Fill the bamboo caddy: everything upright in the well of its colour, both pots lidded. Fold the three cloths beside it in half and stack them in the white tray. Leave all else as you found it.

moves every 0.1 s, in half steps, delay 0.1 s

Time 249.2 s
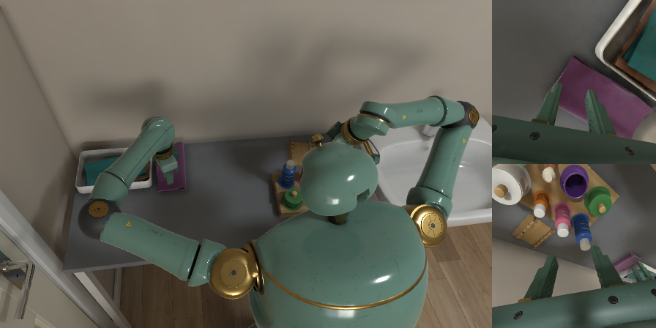C552 R565697413466591523444500417048e651664422 L452739418501600503452498588034e430682347

L509512488507532505500
L508512490507532505503e495504485
L508510490507528503500e496500483
L508508490507524503500e496502483
L506506491506518502500
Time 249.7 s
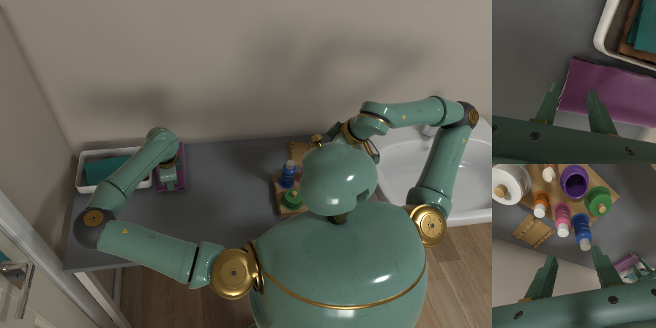C552 R565697413466591523444500417048e651664422 L454742415499599510479490597037e429683342

L504504495504512501500
L503502499502506501500
hold
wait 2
L498506499
L497514501
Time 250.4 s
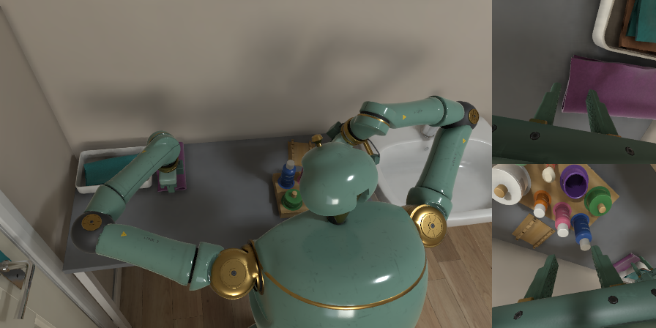C552 R565697413466591523444500417048e651664422 L455743414499599513486487598037e428684340

L497516501
L497512501e501496503
L497510501e502494505
L500508500e502490501
L500510500e501498503
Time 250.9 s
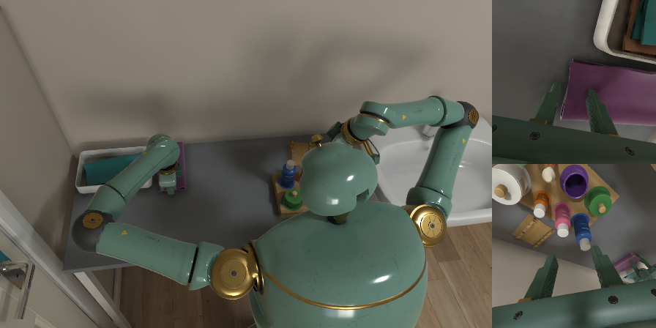C552 R565697413466591523444500417048e651664422 L454747415499599513486487598037e428684341

L501506498
L501506498
hold
hold
L500502500500502500496
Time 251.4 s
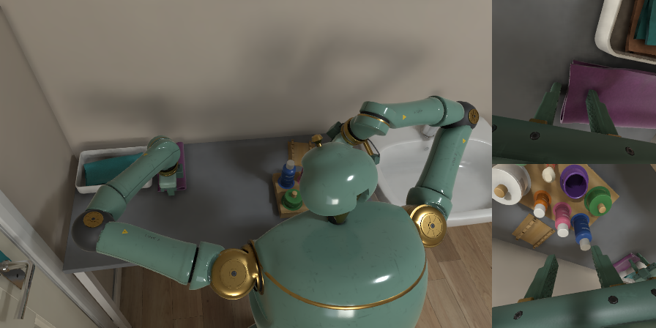C552 R565697413466591523444500417048e651664422 L454748415499599513486487598037e428684341

L499504502500502500492
L499504504
L499502504498500499495
L500502506
L500502504500500500497
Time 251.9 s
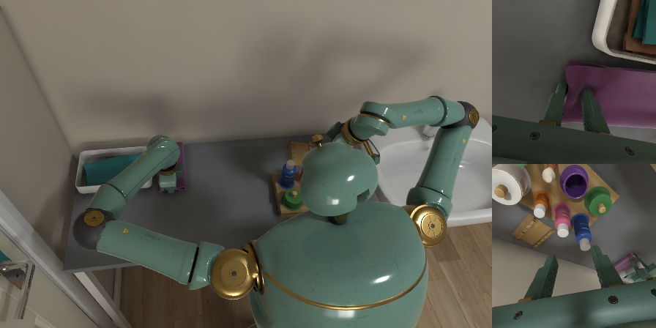C552 R565697413466591523444500417048e651664422 L454748416499599513487487598024e428684341

L499502504
L499502504500500500496
L500502506
L500504504499500502496
L500504506
